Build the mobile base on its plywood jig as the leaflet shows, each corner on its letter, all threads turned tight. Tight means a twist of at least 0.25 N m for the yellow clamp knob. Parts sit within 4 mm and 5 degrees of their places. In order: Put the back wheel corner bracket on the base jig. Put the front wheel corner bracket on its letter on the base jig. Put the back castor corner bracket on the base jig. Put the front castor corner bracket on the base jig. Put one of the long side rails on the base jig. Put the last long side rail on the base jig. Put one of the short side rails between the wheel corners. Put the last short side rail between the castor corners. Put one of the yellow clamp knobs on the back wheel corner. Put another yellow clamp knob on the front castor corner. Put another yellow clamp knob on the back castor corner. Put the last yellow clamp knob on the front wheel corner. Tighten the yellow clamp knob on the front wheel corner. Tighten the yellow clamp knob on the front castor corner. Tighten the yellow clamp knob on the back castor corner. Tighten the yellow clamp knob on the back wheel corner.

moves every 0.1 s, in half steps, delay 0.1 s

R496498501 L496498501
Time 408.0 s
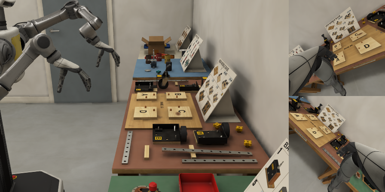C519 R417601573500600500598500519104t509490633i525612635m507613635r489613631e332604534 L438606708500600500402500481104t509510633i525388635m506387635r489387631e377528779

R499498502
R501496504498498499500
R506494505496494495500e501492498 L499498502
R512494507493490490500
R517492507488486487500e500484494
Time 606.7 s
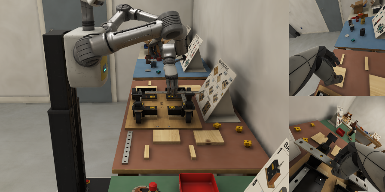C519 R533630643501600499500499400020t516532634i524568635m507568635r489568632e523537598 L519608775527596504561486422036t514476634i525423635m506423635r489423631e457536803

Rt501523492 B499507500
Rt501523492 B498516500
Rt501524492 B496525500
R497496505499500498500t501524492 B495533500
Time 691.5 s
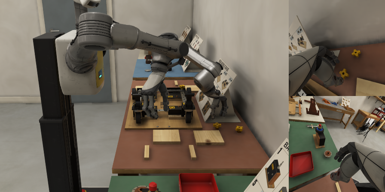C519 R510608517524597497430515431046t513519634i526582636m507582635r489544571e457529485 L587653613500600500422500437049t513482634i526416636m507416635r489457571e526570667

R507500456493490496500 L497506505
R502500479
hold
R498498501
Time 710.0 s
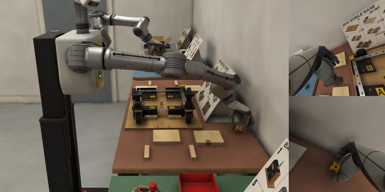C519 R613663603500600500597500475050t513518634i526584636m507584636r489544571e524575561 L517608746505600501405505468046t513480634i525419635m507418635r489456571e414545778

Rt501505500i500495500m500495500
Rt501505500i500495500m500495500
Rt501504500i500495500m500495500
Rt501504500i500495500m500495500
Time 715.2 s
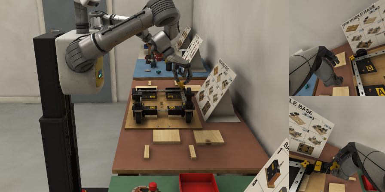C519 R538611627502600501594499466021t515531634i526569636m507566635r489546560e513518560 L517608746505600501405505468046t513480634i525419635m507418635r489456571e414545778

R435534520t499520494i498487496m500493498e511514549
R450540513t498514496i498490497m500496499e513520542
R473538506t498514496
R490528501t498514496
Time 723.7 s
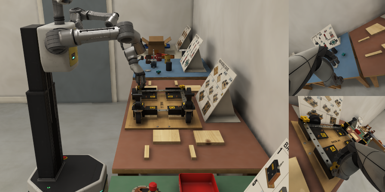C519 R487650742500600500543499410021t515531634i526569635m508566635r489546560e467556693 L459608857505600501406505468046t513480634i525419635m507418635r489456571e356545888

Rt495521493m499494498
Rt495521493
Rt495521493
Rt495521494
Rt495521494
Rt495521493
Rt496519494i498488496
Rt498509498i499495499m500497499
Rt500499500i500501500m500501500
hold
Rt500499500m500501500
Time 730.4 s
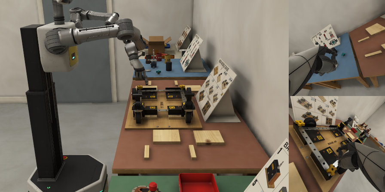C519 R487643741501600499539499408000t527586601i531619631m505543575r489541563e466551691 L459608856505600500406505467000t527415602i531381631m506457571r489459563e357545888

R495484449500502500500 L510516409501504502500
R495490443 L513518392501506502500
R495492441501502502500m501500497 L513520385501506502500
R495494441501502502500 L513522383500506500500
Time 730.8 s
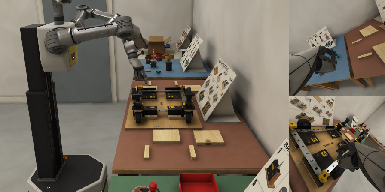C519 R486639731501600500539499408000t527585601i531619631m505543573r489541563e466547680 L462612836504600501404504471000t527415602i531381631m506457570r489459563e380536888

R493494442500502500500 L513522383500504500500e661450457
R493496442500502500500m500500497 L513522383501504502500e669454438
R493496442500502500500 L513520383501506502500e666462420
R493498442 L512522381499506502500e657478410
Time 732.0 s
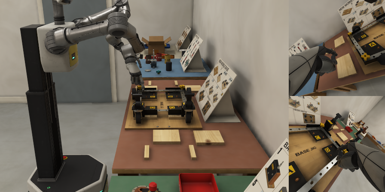C519 R482639693500600500535500406000t527585601i531619631m506543571r489541563e459540647 L470627765501600501402501481000t527415602i531381631m506457570r489459563e458530829

R493500444 L509522412498504501500
R494502445500502500500 L508526418498504501500
R493504448 L508534424498504501500
R493508448500502500500 L507544433
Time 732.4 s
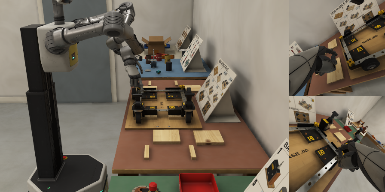C519 R481639683500600501534500406000t527585601i531619631m506543571r489541563e456539640 L472631749500600501401500483000t527415602i531381631m506457570r489459563e464535815

R494512452 L505552446498504501500
R495516464498502501500 L501548470
R497518478 L501536489
R498510492 L499518502
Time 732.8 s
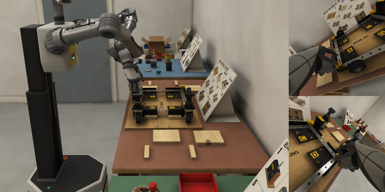C519 R480642673500600501533501406000t527585601i531619631m506543571r489541563e452540632 L473641737499600501401499485000t527415602i531381631m506457570r489459563e468544803

hold
L497498503499500498500
hold
hold
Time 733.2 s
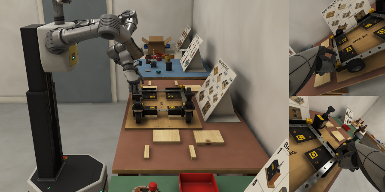C519 R480643671500600500532500405000t527585601i531619631m506543571r489541563e452541632 L473643737500600500401500485000t527415602i531381631m506457570r489459563e468546803

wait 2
L499498502
R497498503
R497498505 L498498507
R498498507
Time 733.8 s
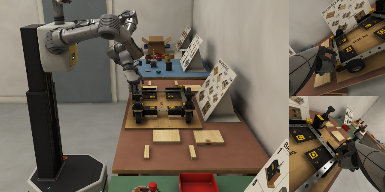C519 R480643671500600500532500405000t527585601i531619631m506543571r489541563e452541632 L473643737500600500401500485000t527415602i531381631m506457570r489459563e468546803

hold
L499500502
hold
R496498501 L498500501
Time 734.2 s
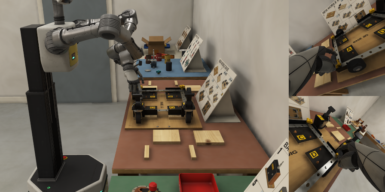C519 R480643672500600500532500405000t527585601i531619631m506543571r489541563e452541632 L474643738500600500401500485000t527415602i531381631m506457570r489459563e468546803

R491504505 L491506499
R484514509 L484514495
R480524510 L481524493500498500500
R480530510 L484532495
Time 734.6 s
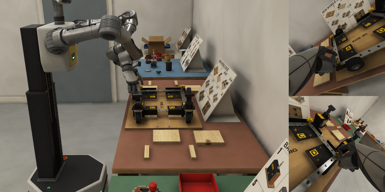C519 R478646673500600500533500405000t527585601i531619631m506543571r489541563e453542633 L472646737500600500401500485000t527415602i531381631m506457570r489459563e469547802

R486532508 L489534497
R495528504 L492528500
R508516493 L485516505
R518504484 L473504508
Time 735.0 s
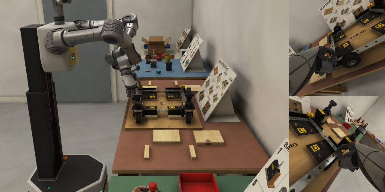C519 R477652674500600500533500405000t527585601i531619631m506543571r489541563e455547635 L470652736500600500401500484000t527415602i531381631m506457570r489459563e469553799

R519498467 L462500520e499496498
R515498454 L458500534e499496511
R497498449500502500500 L473498550i498502501
R473498452 L499498557i497502501
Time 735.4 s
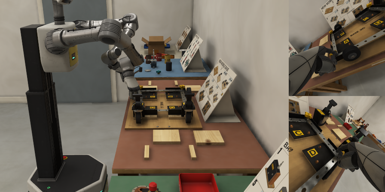C519 R481652667500600500533500406000t527585601i532616632m506543571r489541563e453547631 L463653741500600500401500485000t527415602i533380630m506457570r489459563e469553798

R452498473i498503499 L527498546
R443498499i498503499e497496497 L545498530i496499500
R452498527i497502500e514500519 L552498501i498497499
R468498547 L549498475
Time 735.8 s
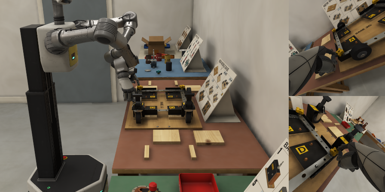C519 R472652663500600500532500405000t527585601i532622630m506543571r489541563e449545625 L469652749500600500401500485000t527415602i529385633m506457570r489459563e468550808

R498498555 L526498454500500500500i501496498
R523498549 L499498448i502495498
R544498528i501496502 L470498455i503496498
R552498505i502496501 L451498471
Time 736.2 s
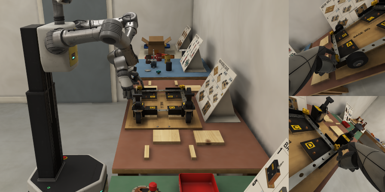C519 R474652672500600500531500405000t527585601i527620631m506543571r489541563e454547634 L472652739500600500401500484000t527415602i528378629m506457570r489459563e469552800

R545498478i502498501 L444498500i503502501
R528498456i503499500 L449498526i503502501
R498498446i503501499 L470500547
R473498452i502500499 L497500557i498504502
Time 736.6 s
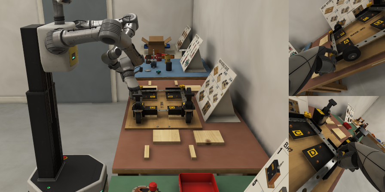C519 R481652667500600500532500405000t527585601i530614633m506543571r489541563e453547631 L463652741500600500401500485000t527415602i535377629m506457570r489459563e469552798

R452498473i500503499 L526498551i497504502
R443498499i499504498 L545498532i497502501
R449498526i498503499 L553498503i497499500
R466498546i497500500 L547500477
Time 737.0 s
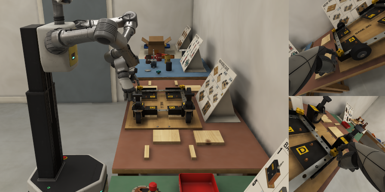C519 R472652663500600500532500405000t527585601i534621630m506543571r489541563e449546625 L469652748500600500401500485000t527415602i532387633m506457570r489459563e468550808

R494500554i497499501 L526498454i499496499
R521500550e529506548 L500498446i501496499
R543498531i501496502 L471498454i502497499
R554496506i504495502 L452498473i503498499
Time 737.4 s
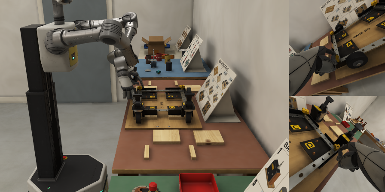C519 R473652672500600500531500405000t527585601i527622630m506543571r489541563e454548632 L473652740500600500401500484000t527415602i528380631m506457570r489459563e469551803

R545498478i503497501 L444498500i503499499
R526498456i503500500 L449498526i502502500
R497498449i503502499 L470500547i500504501
R471498452i502504499 L497500557i498505502
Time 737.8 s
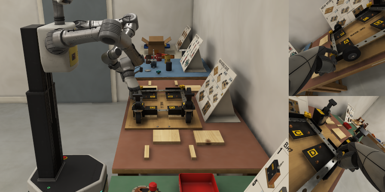C519 R481652665500600500532500405000t527585601i532615632m506543571r489541563e451546629 L463652742500600500401500485000t527415602i535379629m506457570r489459563e469552800

R452498473i500505499 L524500551i497504502
R443498499i499505499 L545498532i497502501
R451498525i498502499 L553498503i497499500
R466498546i497499500 L549498477i497497499
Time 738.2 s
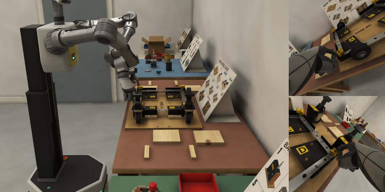C519 R471652664500600500532500405000t527585601i534623629m506543571r489541563e449546626 L470652748500600500401500485000t527415602i531387633m506457570r489459563e468550808

R495500554i496496501 L526498454i499496498
R524500551 L498498446i501495498
R543498531i500495502 L470498455
R552496505i501496502e506496513 L452498473
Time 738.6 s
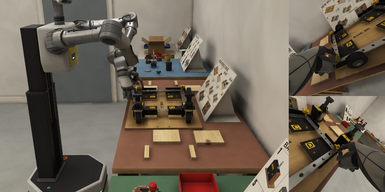C519 R473652672500600500531500405000t527585601i528621630m506543571r489541563e453548632 L473652740500600500401500484000t527415602i528380630m506457570r489459563e469551803

R545496478i502497501 L444498502i503501501e500504481
R528498456i503500500 L447498526i503502501e500496500
R499498448i503503499 L470500547e499494530
R473498452i503504499 L496500556i498505502
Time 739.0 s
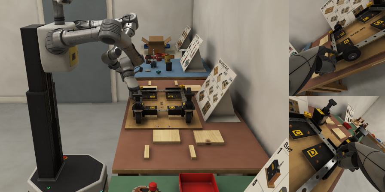C519 R481652667500600500532500405000t527585601i531613633m506543571r489541563e453547631 L463652741500600500401500485000t527415602i534377629m506457570r489459563e469551798

R453498475i501505498 L525500549i497504502
R443498499i499505498 L546498534i497502501
R452498527i498503499 L552498505i497499500
R468498547 L547498477
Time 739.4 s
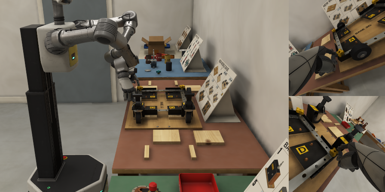C519 R472652663500600500532500405000t527585601i534622630m506543571r489541563e449546625 L469652749500600500401500485000t527415602i531387633m506457570r489459563e468549807

R496500556i497498501 L526500454i499496499
R523500549i498496502 L500498446i501496499
R544498528i500495502 L470498455i502496498
R552498507i501494502 L451498471i503498499
